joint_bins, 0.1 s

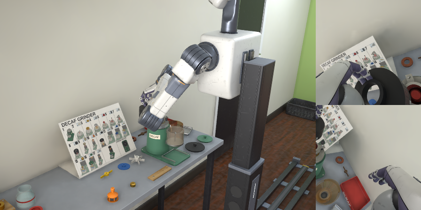R joints 5 53 2 126 62 -79 0, 450 -300 396, 0 0 -100, 87 50 0, 96, tips 15 -12 123, 21 106 124, 4 106 125, -13 107 122, -28 104 102. L joints 29 15 -56 119 -4 -113 71, 449 49 317, -1 1 -100, -95 -32 0, 52, tips 15 -13 124, 24 -80 125, 6 -80 125, -10 -43 56, -22 -41 51. Torso joints 920. Base. Camera -642 1353 961, 58 -73 -36, -77 -63 3

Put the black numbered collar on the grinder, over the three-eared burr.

129 128 128 128 128 128 129 255 128 128 128 128 128 128 128 128 128 128 128 128 128 128 128 130 119 124 120 126 128 130 99 128 128 128 128 128 128 128 128 128 128 128 128 128 128 128 128 128 128 128
